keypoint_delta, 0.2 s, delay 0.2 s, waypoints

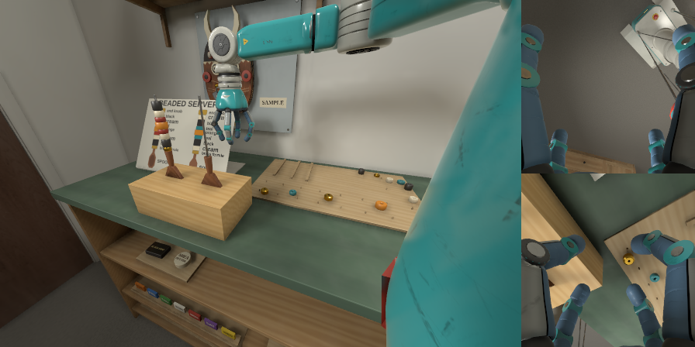R -77 125 502, 1 100 0, 99 -1 -13, 57, tips 0 -35 123, 35 0 123, 0 35 123, -35 0 123. L -390 -172 37, 0 100 0, 66 0 75, 126, tips 0 73 123, 73 0 123, 0 -73 123, -73 0 123. Base. Head -49 26. Camera 1101, 0 44 90, 100 0 0

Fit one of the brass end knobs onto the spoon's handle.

R560573475503501492496500508t500500500i500500500m500500500r499500500 L500500501500501499501500498 B500500500 E501500
